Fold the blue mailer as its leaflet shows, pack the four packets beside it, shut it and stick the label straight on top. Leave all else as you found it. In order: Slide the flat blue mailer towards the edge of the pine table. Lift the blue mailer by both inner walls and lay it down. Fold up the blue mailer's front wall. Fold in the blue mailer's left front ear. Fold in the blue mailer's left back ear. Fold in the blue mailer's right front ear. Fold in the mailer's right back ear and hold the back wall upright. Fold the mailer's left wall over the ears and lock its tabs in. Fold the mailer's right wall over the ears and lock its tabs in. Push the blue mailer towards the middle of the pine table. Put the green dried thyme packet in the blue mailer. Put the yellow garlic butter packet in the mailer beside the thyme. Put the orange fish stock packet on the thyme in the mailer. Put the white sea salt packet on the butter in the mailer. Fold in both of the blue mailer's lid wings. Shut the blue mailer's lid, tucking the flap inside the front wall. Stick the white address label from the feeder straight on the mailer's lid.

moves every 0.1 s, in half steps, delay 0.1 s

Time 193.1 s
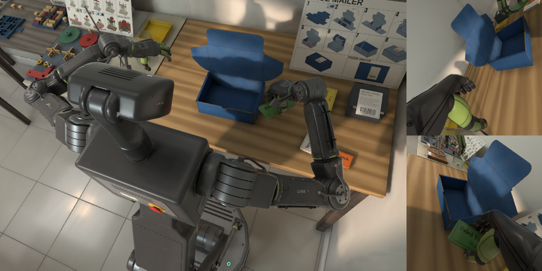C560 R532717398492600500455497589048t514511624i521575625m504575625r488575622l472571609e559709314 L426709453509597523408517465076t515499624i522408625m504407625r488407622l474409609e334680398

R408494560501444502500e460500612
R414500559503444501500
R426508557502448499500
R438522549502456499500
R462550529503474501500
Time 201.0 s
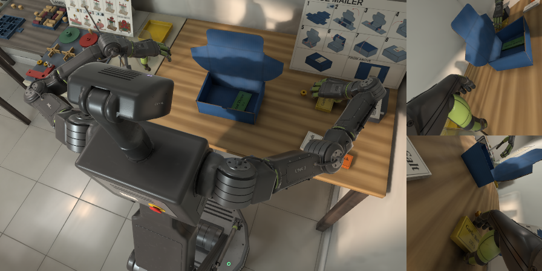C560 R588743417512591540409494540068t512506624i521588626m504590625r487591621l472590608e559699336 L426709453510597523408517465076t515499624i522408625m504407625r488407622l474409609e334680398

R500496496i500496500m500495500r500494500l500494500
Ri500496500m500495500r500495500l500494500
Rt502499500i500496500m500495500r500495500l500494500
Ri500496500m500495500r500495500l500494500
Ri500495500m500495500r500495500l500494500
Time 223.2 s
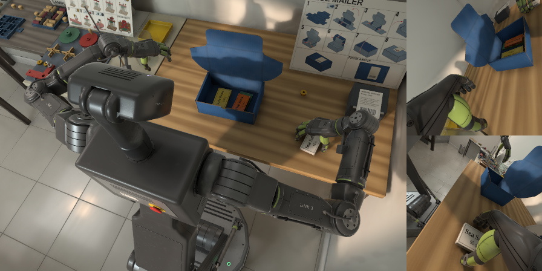C560 R565744369494600496417497556080t515499625i521594626m504596626r487596621l472596607e560705294 L426709453510597523408517465076t515499624i522408625m504407625r488407622l474409609e334680398

Rt500497499i500503499m500501500
Rt500501499i500499499m500495500r500494501l500496502
R496502500t500501499
R497498499t500505500i500497500r500494500l500496502
R499496498t500507500i500495500m500495500r500496500l500497501
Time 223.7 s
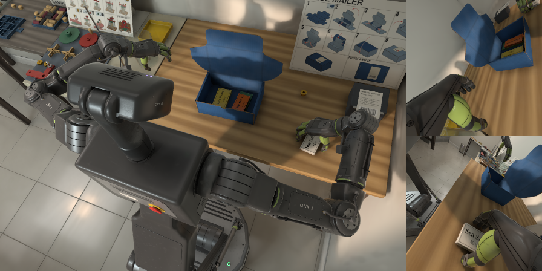C560 R565744369494600496417497556077t515500624i521592626m504592626r487593622l473594607e560705294 L426709453510597523408517465076t515499624i522408625m504407625r488407622l474409609e334680398

Rt500507500i500495500m500495500r500495500l500495501
Rt500506500i500496500m500495500r500495500l500495501
Rt500506500i500495500m500495500r500495500l499498500
Rt500506500i500495500m500495500r500495500l499501499
Rt500505500i500495500m500495500r500495500l499503498
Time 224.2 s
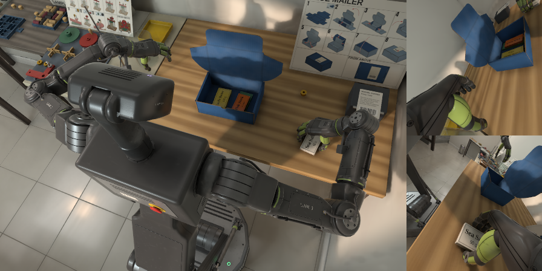C560 R565744369493600496417497555063t515507624i521586625m504585626r487585622l473584611e560705294 L426709453510597523408517465076t515499624i522408625m504407625r488407622l474409609e334680398

Rt500505500i500495500m500495500r500495500l499503498
Rt500505500i500495500m500495500r500495500l499503498
Rt499500500i500495500m500500499r500499500l499508498
Rt500501500i500499500m500499499
Rt500512499i500496499m500497499r500499500
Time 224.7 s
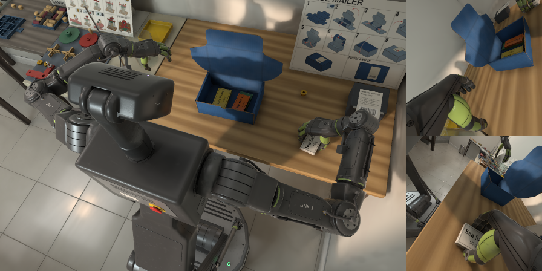C560 R565744369493600496417496555052t515511624i521579626m504579626r487579622l473583611e560705294 L426709453510597523408517465076t515499624i522408625m504407625r488407622l474409609e334680398

Rt501523497i500491499m500494499r500497499l500502499
R499492498t502528495i500487498m500492499r500496499
R499482498l500499500
R499468498t501526495i499485498m501491499l500498501
R497462499m501491498l500497501
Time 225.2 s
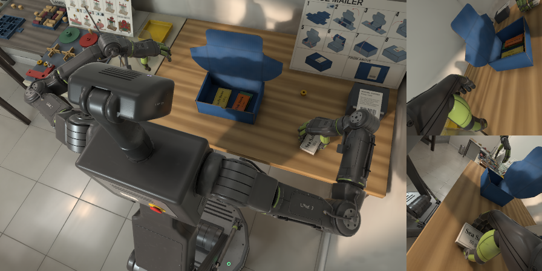C560 R565743369493600496417496555050t516514624i521579625m504579625r487579621l473589609e561705294 L426709453509597523408517465076t515499624i522408625m504407625r488407622l474409609e334680398

R499472498l500498501
Rl500501500
hold
hold
R462476524
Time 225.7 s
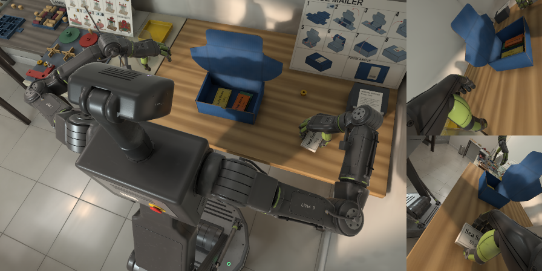C560 R565737369493600496417496555049t516514624i520578626m504578625r487578621l472588609e562703294 L426709453510597523408517465076t515499624i522408625m504407625r488407622l474409609e334680398

R427454548500498500500
R412446558t499527494
R412448558500498500500
R412450558
R412452558501498502500
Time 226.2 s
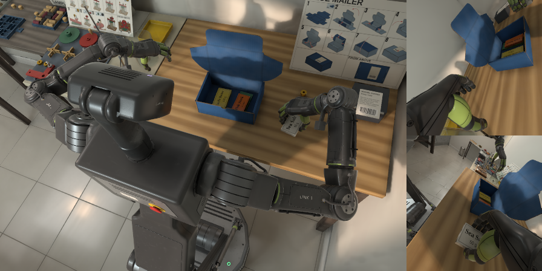C560 R546726383494600496416497554049t516514624i520578626m504578625r487579621l472589609e562705304 L426709453509597523408517465076t515499624i522408625m504407625r488407622l474409609e334680398

R410458559501496502500
R410464561
R409470562503498501500
R407476562503498501500e461512588
R407486562
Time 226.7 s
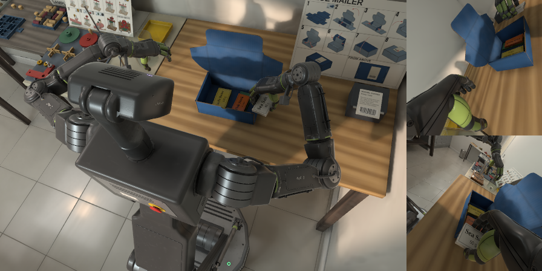C560 R522717400493600496415496552049t515514624i520578626m504578625r487579621l472589609e557708326 L426709453509597523408517465076t515499624i522408625m504407625r488407622l474409609e334680398

R406492565500498500500
R407496564
R409500562503498501500
R412502560503498501500
R421508554502498499500
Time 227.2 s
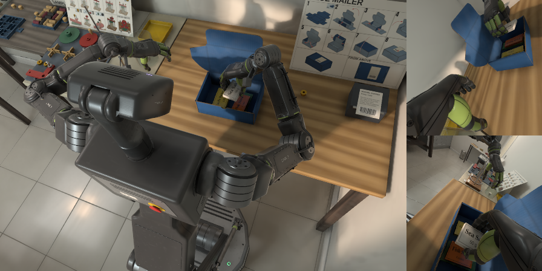C560 R496716418493600495414497551049t515514624i520578626m504578625r487579621l472589609e544709348 L425709453510597523408517465076t515499624i522408625m504407625r488407622l474409609e334680398

R443530539
R465556525
R488578512
R502582504
R504564498
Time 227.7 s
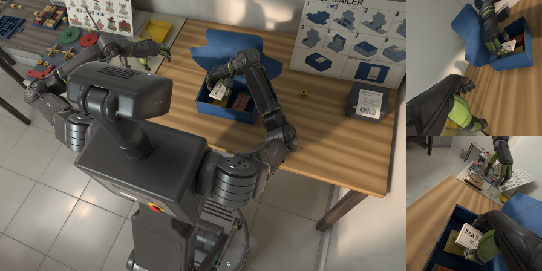C560 R485728427494600495413497550049t515514624i520578626m504578625r487579621l472589609e534711355 L425709453510597522408517465076t515499624i522408625m504407625r488407622l474409609e334680398

R503540497
R501516497
R501504497
hold
hold
hold
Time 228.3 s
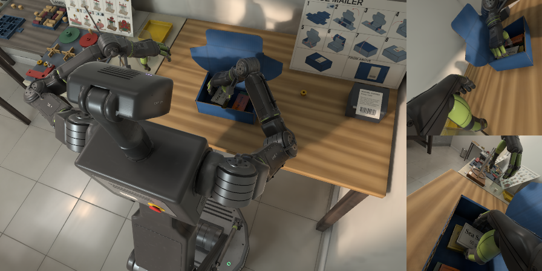C560 R485738427494600496413497550049t515514624i520578626m504578625r487579621l472589609e533715352 L425709453510597523408517465076t515499624i522408625m504407625r488407622l474409609e334680398

hold
R503496497
hold
hold
R503498497
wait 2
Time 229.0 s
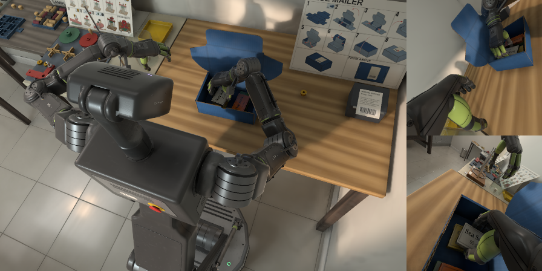C560 R486738427494600496413497550049t515514624i520578626m504578625r487579621l472589609e533715352 L425709453510597523408517465076t515499624i522408625m504407625r488407622l474409609e334680398

Rt499514498i500493499m500495499r500498500 L511492495504524500500t500496500i499503500m500501500r500503500l499499500
Rt499500500i500499500m500499500r500499500 L518488492509548501500t501484500i499509500m500504500
R501494497t500498500i500502500m500502500r500502500l500502499 L523486493513558499500t500493500i500504500m500502500
R501488497t500497500i500505500m500504500r500505500l500504499 L523486493513558499500t500502500i500499500m500502500
R503468497t500492500i500511500m500511500r500511500l500508497 L525484492512558502500i500497500
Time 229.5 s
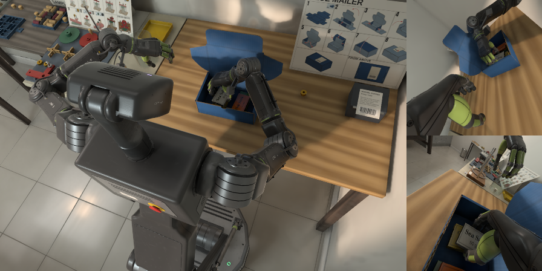C560 R486737427494600496413497550053t515511624i521579626m504580625r487580621l473588609e533715352 L429707452517595525402518499062t515489625i521414625m504410625r488410622l473408608e337682400

R506446493t500491500i500510500m500510500l500508497 L527482491512558502500i500498500
R515422483t500494500i500506500m500506500l500504498 L527482493511558500500
R526408474501496502500t500499500l500498501 L528482495513558499500
R555424460507482501500l500496502 L531482496513558501500
R583450449515468500500 L533482497512558502500
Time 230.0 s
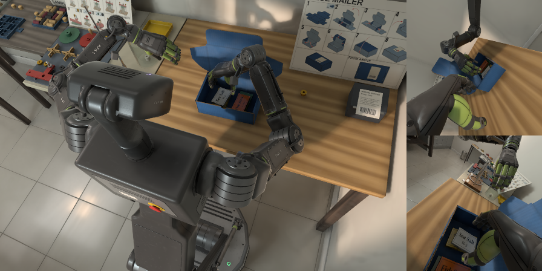C560 R490719423493600497412495547071t515504624i521590626m504589625r487590621l473594607e537710354 L437703451530593523416515552070t515496625i521411625m504410625r488410622l473408608e349686409

R598460455520460501500 L540480497512556502500
R606462469520458501500 L543480500512556502500
R608462479522454500500 L546478502512556502500
R608464484522452500500e554438484 L550478505512556502500
R608462488523450499500e559418486 L550478505511550500500
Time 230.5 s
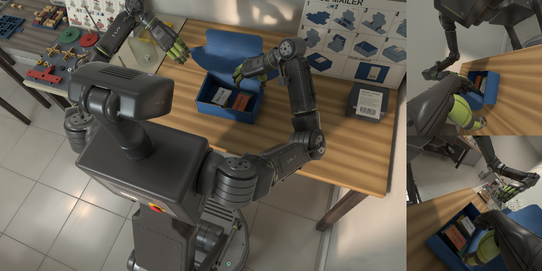C560 R514710415492599512401490514070t515504624i521590626m504589625r487590621l473591608e550703347 L447698451538591515450507586070t515496625i521411625m504410625r488410622l473408608e370683421

R606458495525448498500e546412496 L545478503509542501500e575456523
R590458504528444499500e525416513 L526486500507524501500e540466514
R570460512528442499500e510418528 L506492500e515486505
R550464522527444497500e497418540 L496498500500500500500e504496500
R531468528525450498500e484428545
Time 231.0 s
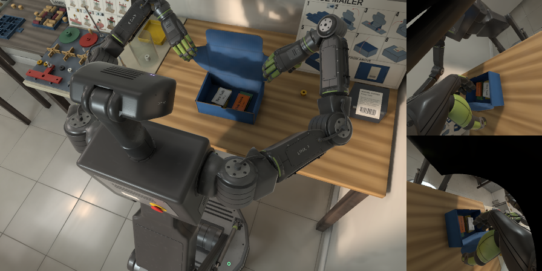C560 R541698416480593530410495457070t515504624i521590626m504589625r487590621l473591608e561681347 L457694452541591509479500598070t515496625i521411625m504410625r488410622l473408608e385676426

R514480518514470498500e485454532
hold
L500498496
hold
hold
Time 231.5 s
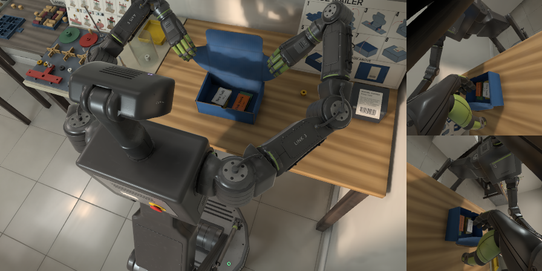C560 R544695420475591534419500441070t515504624i521590626m504589625r487590621l473591608e559671352 L456695453541591509479500598070t515496625i521411625m504410625r488410622l473408608e384676426

R499498498
L496498500
L496498500
hold
L497498497
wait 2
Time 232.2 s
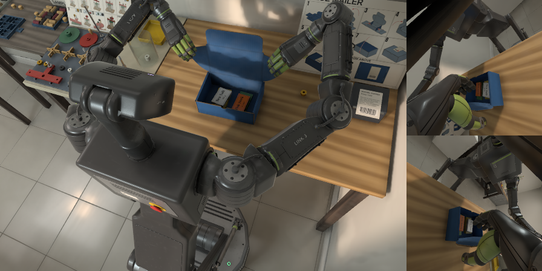C560 R544695420475591534419500441070t515504624i521590626m504589625r487590621l473591608e559671352 L456695453541591509478500598070t515496625i521411625m504410625r488410622l473408608e384676426

R479508513502500499500t500504500i500496500m500496500r500496500l500497501e492496512 L521510498502500499500t500496500i500503500m500501500r500504500l500504501
R462518529504500500500e487494521 L545520499503500497500t501481499i500511500m500505500
R456522535506500500500 L554524499503500497500t500493500i500504500m500502500
R459522532506504498500t500510500i500496500m500497500 L549522499504494498500t501477497i500513499m500509499
R469514519504520498500t500501500i500501500m500499500l500499500 L534514493504478498500t500508500i500496500m500501500
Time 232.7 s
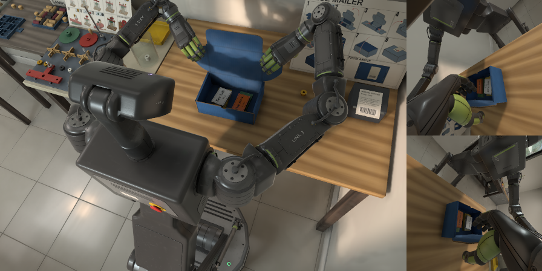C560 R537699426475590537419502442063t515508624i521586626m504586625r487586621l473589609e557670355 L465699453543590511478499598053t515484624i521418625m504414625r488414622l473412609e389677426

R477504503502540499500i501500500 L519504488504460498500i500496500
R482498488500552500500m500501500 L505498481502448499500
R483498479501556502500 L498498475502444499500
R483496479501558502500 L499498472502444499500
R479496481500558500500 L503498471500444500500t500501500
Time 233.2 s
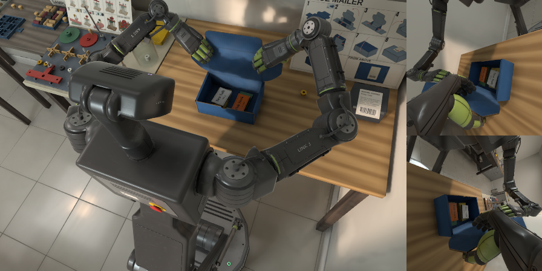C560 R532701426493590544402503479061t515509624i521585626m504585625r487586621l473588609e563676345 L469700450534589529440497580061t515491624i521415625m504415625r488414622l473412609e381681424

R475498482500556500500 L506498472500444500500
R473498483500552500500l498500500 L507498471500446500500
R480498489501532502500 L505498481500466500500l498500500
Rt502501500l497500500 L501498491t501498500
R497498499500502500500 Lt502498500
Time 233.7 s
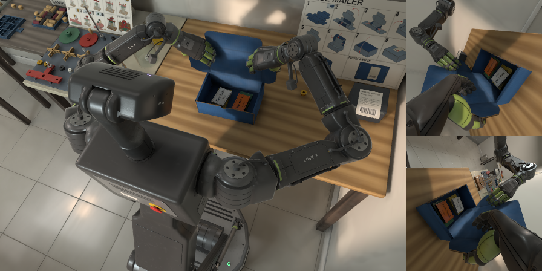C560 R528701423511589543402503519063t514507624i521585626m504585625r487586621l474587609e568677333 L470700444520589540414497550063t514493624i521415625m504415625r488414622l474413609e373682422

Rl497501500
L499498498l497499500
R497498497500504500500i500496500m500495500r500495500l498495500 L500498496500496500500i500506500m500505500r500505500l498505500
R487498495500522500500 L506498489499478498500t501499500l499505500
R477498492501542502500t501501500i500496500m500495500r500495500l499495500 L511498480499458498500m500505500r500505500l499505500
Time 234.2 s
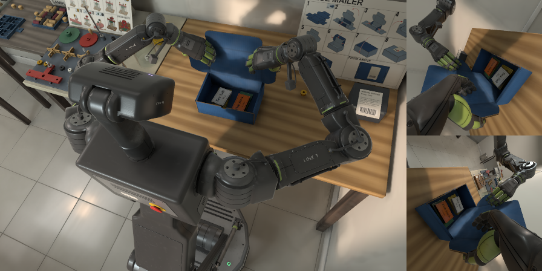C560 R527701423512590543403503522061t514507624i521583626m504583625r487584621l473586609e568677333 L470700444519589541412497547060t514492624i521418625m504417625r488416622l473414609e373682422

R471496493502550504500i500495500m500496500r500495500l499495500 L516496476501448497500i500500501m500501500r500506500l499506500
R468496496502548504500t502509500m500498499r500495500l499494500 L521496478500450496500t503481499i500508499m500503499l498506500
R468496502501536502500t503527497i499488498m500494498 L525496481498462496500t504464493i500517497m500508498r500504500
R467498505501524502500t504543490i499481496m500491498 L524498486499476498500t505453486i499524494m500511497e541512505
R468498507501516502500t504541488i499481496m500491498 L524498486502484499500t503468490i499514497m500507499e549532499
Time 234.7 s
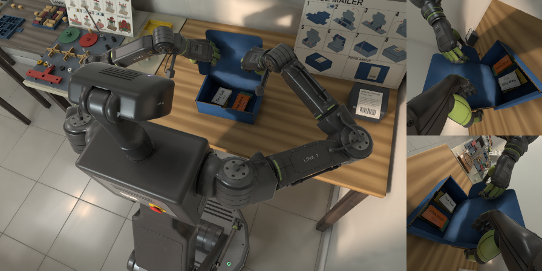C560 R520700422526589536418501558039t515520624i521573625m504576624r487577621l473578609e568676332 L475700439504590544401500510028t516472622i521432624m504425624r488423622l473422609e378682424

R476496505500510500500t499488502i500508501m500503501r500501500l499502500 L521498487500490500500t499522505i500486503m500496502r500499500l500498500e549546493
R491496499502502499500t498469506 L506496493500500500500t498537508i501481504e523532493
R500496496502498499500t498462506i501516503m500507502l500502500 Lt498540506i501482503
Rt500476501i500506501 Lt499525500i501495500r500499500
Ri500501500
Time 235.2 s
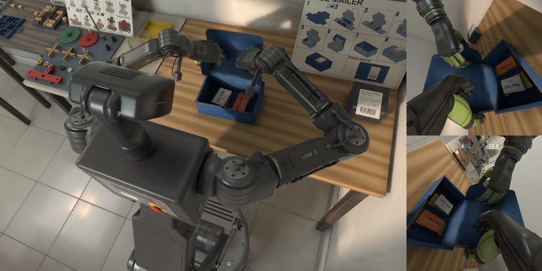C560 R517700423528589535421500562052t514510625i521577625m504577625r487577621l472580609e567677335 L478700437502589545400500505055t515492625i521421626m504423625r488423622l473420609e386689423

Rt501495500 Lt500504499i500502500
Rt500502500 Lt500497500
Rt500506500 Lt501493500
Rt500508500 Lt501490501
Rt501509500 Lt501489501
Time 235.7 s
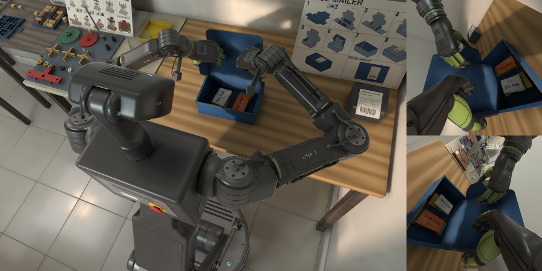C560 R517700423528589535421500562058t515504624i521577625m504577625r487577621l473580609e567677335 L478700437502589545400500506060t514498624i521423626m504423625r488422622l473420609e386689423

Rt501509500 Lt500489500
Rt500509500 Lt500491500
Rt500508500 Lt500492500
R503498497500496500500t500507499 L494498500500504500500t500494500
R513498495500492500500 L484498504500508500500t500495500
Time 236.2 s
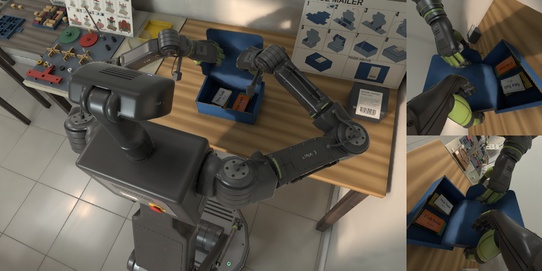C560 R517700423528589535421500561047t515515624i521577625m504577625r487577621l473580609e567677335 L478700438502589545400500506046t515484625i521423626m504423625r488422622l473420609e385689423

R526500494500482500500t500504499 L474500511500518500500t500496499
R536500492500472500500t499502500 L466500516498528501500
R538498493499464498500 L465500521498538501500t500499499
R534498499499456498500t500498501 L472498520500546500500t500502500
R531500502499450498500 L475500523501550502500t500503501
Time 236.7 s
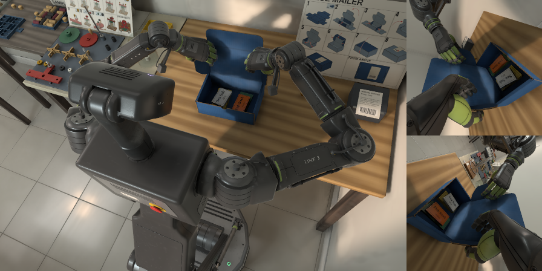C560 R525700422519589541408501540042t515520624i521577625m504577625r487577621l473580609e569677330 L471700442513590543405499531042t515480624i521423626m504423625r488422622l473420609e377688421

R529500503498448496500t500497500 L477500523501550502500t500503501
R520498502501462497500 L483498516501538502500
R506496500502482499500t500499500 L492498506500518500500t500501500
hold
hold
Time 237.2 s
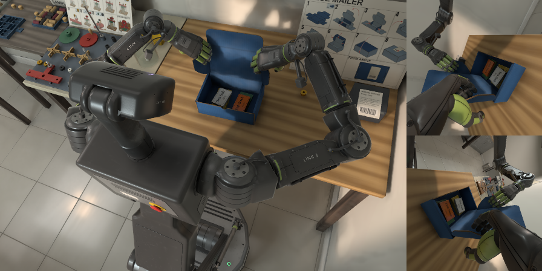C560 R530701423506589545400502509046t515516624i521577625m504577625r487577621l473580609e568678333 L468701446525589537419498559045t515484625i521423626m504423625r488422622l473420609e375687421

hold
hold
hold
R498500501
hold
hold
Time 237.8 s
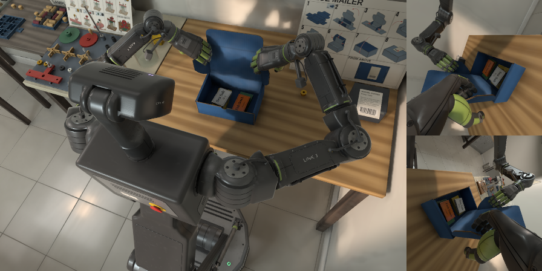C560 R530701423506589545400502509046t515516624i521577625m504577625r487577621l473580609e568678333 L468701446524590537419498559046t515484625i521423626m504423625r488422622l473420609e375687421

R496494495496504502500t500499500i500502500m500501500r500502500l500501500 L498492494497498499500t500501500i500499500m500499500r500499500l500499500
R491478484488518518500t500498500m500502500l500502500 L492474482482484494500t500502500i500498500m500498500r500498500l500498500
R488460470480532534500 L488454470464468491500
R490454465474538541500 L486448471456462488500
R492456471473540544500 L485454478453462487500m500499500
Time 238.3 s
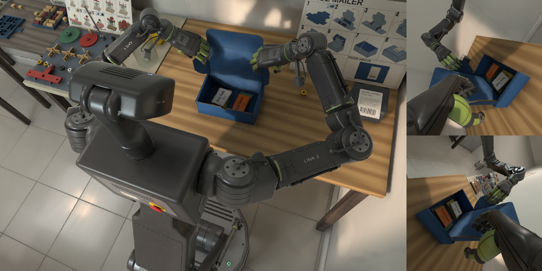C560 R529698421502592539402494518048t515515624i521579625m504579625r487579621l473581609e569677331 L467697443524592531415505552048t515485625i521422626m504422625r488421622l473419609e373687421

R497464477473540544500e509492475 L482466492453462485500
R503470481471540545500e509492470 L483474505455462484500
R508476488471540545500 L484482513455462486500
R512482493472540542500 L485488517453462487500
R516488496472540542500 L486498523453462487500
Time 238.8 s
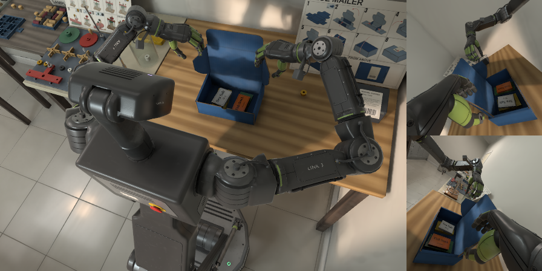C560 R528688413470594517428466561049t515515624i521579625m504579625r487579621l473582609e571676323 L463687440533594496406533506050t515486625i521421626m504421625r488420622l473418609e366688418

R517492499476538540500 L490502524458464487500e472506485
R514496503480530534500 L494506518466472490500e456462492
R512500504484522524500 L497508514475478493500e445422497
R510502504487520521500 L493506516478480494500e454414498
R509502505489520520500 L493508514478482494500e465426495
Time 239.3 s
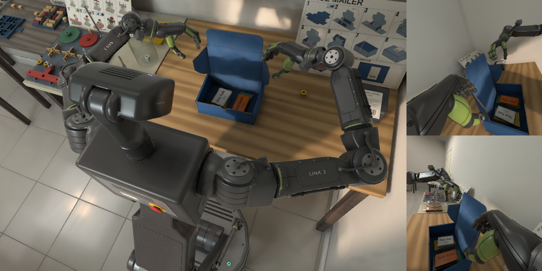C560 R531686413444582511463463586049t515515624i521579625m504579625r487579621l473582609e572677316 L462688445546585475413537466050t515486625i521421626m504421625r488420622l473418609e356681415

R512504508486522523500 L498510516475478491500e480434498
R516508513480528530500 L501518519469472489500e489438500
R520512518477532533500 L504524520465470489500e494450500
R520516522477536538500e500502500 L507530521460466488500e503458503
R519526529474538541500e500500496 L509536522456462488500e509470507
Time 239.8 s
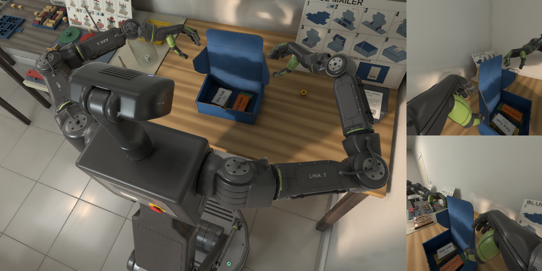C560 R535687417428568514494473596049t515515624i521579625m504579625r487579621l473582609e572678313 L462691450560571465427531439050t515486625i521421626m504421625r488420622l473418609e350664415

R517532536474540541500e498512505 L512538519453462487500e513484510
R513534542475538539500e495518515 L513538516453462487500e516496513
R504538546481530532500e494518526 L516540517455462486500e516506513
R498530542489518520500 L513534516460466488500
R497516523 L505520507478480494500
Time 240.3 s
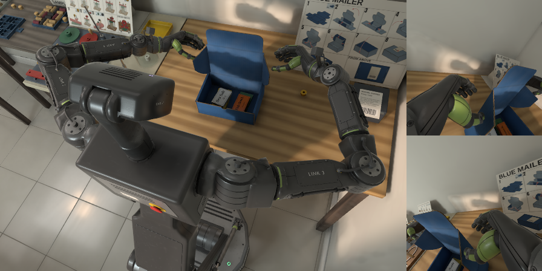C560 R538695428414543528531500595049t515515624i521579625m504579625r487579621l473582609e572680316 L467701456581546464457505410050t515486625i521421626m504421625r488420622l473418609e353660417

hold
R498496496 L498496496500500500500
R498496496500502500500
hold
hold
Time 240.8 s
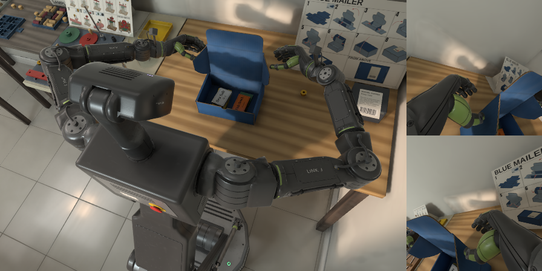C560 R538698432414540530535503594049t515515624i521579625m504579625r487579621l473582609e571681318 L468703457585541467465497406050t515486625i521421626m504421625r488420622l473418609e354661417

R481496486504500498500 L504498479504500498500
R461496475509500496500 L511498459509500496500
R454498472511500495500 L519496451511500495500
R451498481509498496500 L526496457509500496500
R452498500504500498500 L535498470504500498500e520514511
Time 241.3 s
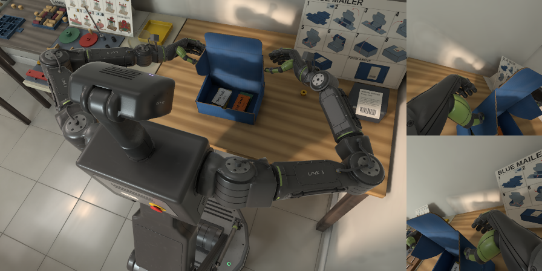C560 R532698428415541533535498594049t514515624i521579625m504579625r487579621l473582609e572681314 L470703451586541469465502406049t514485624i521421626m504421625r488420622l473418609e353664416

R457498518496500502500 L541498485496500502500e534502519
R475496517 L530500494
R492498506t502499500 L510498498
Lt502500500
hold
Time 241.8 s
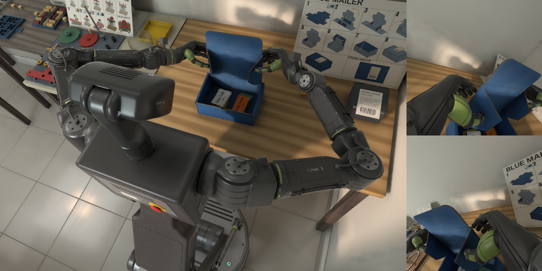C560 R524698430415541533535498594050t514514624i521579625m504579625r487579621l473582609e571680317 L478704447586541469465502406050t515486624i521421626m504421625r488420622l473418609e358665419

hold
R497498499
R495498498502500499500t501505500i500495500m500495500r500495500l500494500 L501498497502500499500t501500500i500512500m500512500r500512500l500513500
R489498494506500498500t500505500 L504498490506500498500
R486498493t500505500i500495500m500495500r500495500l500494500 L505498487506500498500i500513500m500512500r500512500l500512500
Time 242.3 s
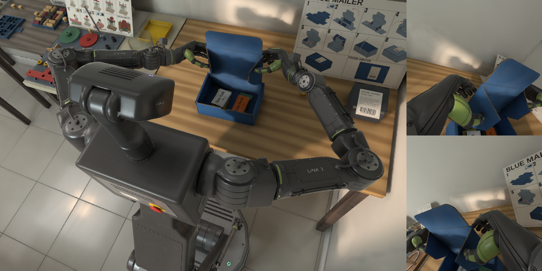C560 R524698430415541533535497594049t515514624i521578625m504579625r487579621l473581609e571680317 L478704447586541469465502406048t515486624i521423626m504423625r488422622l473421609e358666419

R486498497t500498500i500496500m500495500r500495500l500494500 L507498491t500496500i500501499m500499500r500504500l500503500
R487498501i500496500m500495500r500495500l500494500 L508498492t501492500i500500499m500497500l500501500
R488500503i500496500m500495500r500495500l500495500 L508498494t501489499i500502499m500499499r500501500l500501500e507516501
R490498502i500496500m500495500r500495500l500495500 L508498494r500503500l500503500e507518501
R490498502i500496500m500495500r500495500l500495500 L508498494i500505499m500503499r500504500l500504500e505510502
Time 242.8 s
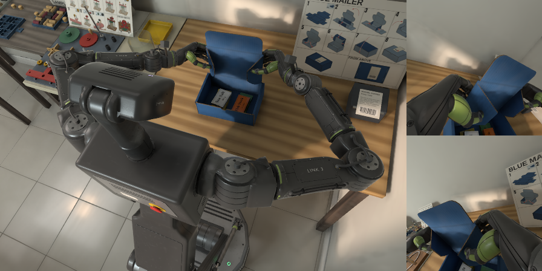C560 R521698430415541533535495594040t514515624i521571625m504570625r487570621l473571609e571680317 L480704445586541470465505406034t515480624i521432625m504430625r488433622l473432609e358669419

R490498502i500496500m500495500r500495500 L508498494t501494499i500506499m500503500r500504500e506502504
R490496502502500499500i500496500m500495500r500495500l500496500 L507496495t501493499i500506499r500502499l500502500e508504503
R490498502i500496500m500495500r500495500l500496500 L507498495t501492499i500506499m500502500r500502499e508504503
R491498504i500496500m500501500r500495500l500496500 L507498497t502491499i499506499m500503500r500502499l500502500e510502504
R493498503i500496500m500502500r500495500l500496500 L506498500t502491499i499506499m500503500l500502500e513500505
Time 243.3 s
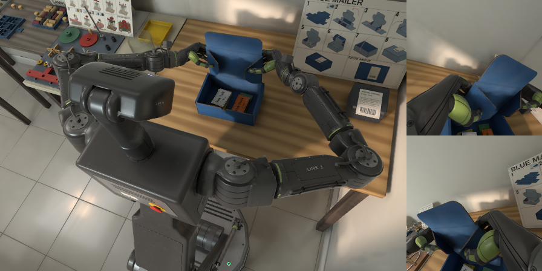C560 R519698431415541534534495594035t514514624i521565625m504563625r487563622l473564609e571680318 L482704444586541470465505406025t514475623i521437625m504434625r488437621l473436609e359671419

R493496503i500496500r500495500l499496500 L506496500t502491498i500507498m500504499r500501500l500503500e513498505
R493496503i500496500r501500500l499496500 L504496500t501490498i500508498m500504499l500503500e508500503
R495498504i500495500l500496500 Lt501490497i500508498m500504499l500503500e505502502
R495498504i500495500l500495500 Lr500501500
R496496506t501506500i500499500m500499500r500499500l501500500 Lt501493498i500507498m500503500l500502500
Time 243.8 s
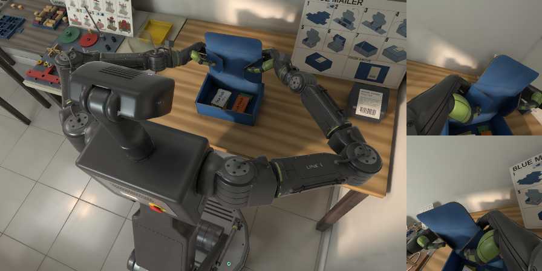C560 R518698432415541534534495594033t514514624i521559625m504565626r488559622l472558609e571679320 L483704445586541470465505406011t515467622i521442624m504439624r488438621l473440609e361671420

R498496505t502520498i500495498m500496499r500498499l500502500 Ll500502500
Rt503532493i499489494m500492497r500496499 Lt500496500i500505499l500502500
Rt504536489i499483492m501491496r500496498 Lt500497500l500502500
Rt502524492i499483492 Lt500499501i500503500m500500501l500502500
Rt501516495i499482493m500494499l500495500 Lt500500501i500502500l500502500
